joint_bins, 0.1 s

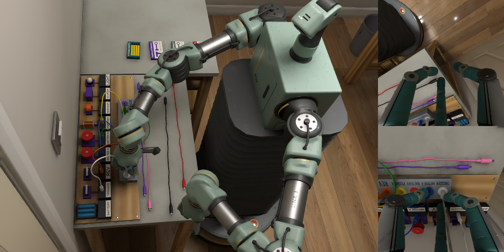R joints 76 -16 -84 49 -142 105 150, 537 151 82, 4 1 -100, 50 87 3, 29, tips 0 -37 147, 13 7 146, -13 8 147. L joints 79 73 -96 133 -136 99 121, 333 346 91, 0 5 -100, 1 100 5, 30, tips 0 37 147, 13 -8 147, -14 -8 147. Torso joints 390. Base. Camera 534 718 1297, -16 -51 -85, -99 10 12

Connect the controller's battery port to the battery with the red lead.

129 129 128 131 128 129 129 53 128 128 128 128 128 128 128 128 128 128 128 128 128 128 128 128 52 128 128 128 128 128 128 128 128 128 128 128 128 128
